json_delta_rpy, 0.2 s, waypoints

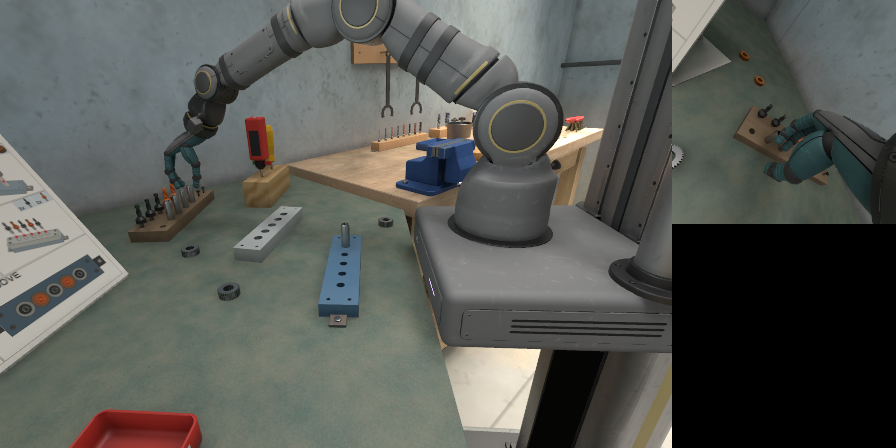R 649 -159 976, -2 1 -100, 98 -17 -2, 28, tips 13 19 105, 20 60 106, 5 59 105. Base. Camera 262 509 1167, 10 -91 -39, -100 -9 -4

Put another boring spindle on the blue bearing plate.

{"arm": {"position": {"x": 50.7, "y": -15.1, "z": 2.5}, "rotation": {"roll": -0.6, "pitch": -0.9, "yaw": -13.3}, "grip": 0.35, "thumb": {"thumb_x": 0.1, "thumb_y": -0.2, "thumb_z": 0.0}, "index": {"index_x": 0.0, "index_y": -0.4, "index_z": 0.0}, "middle": {"middle_x": 0.0, "middle_y": 0.3, "middle_z": 0.7}}}
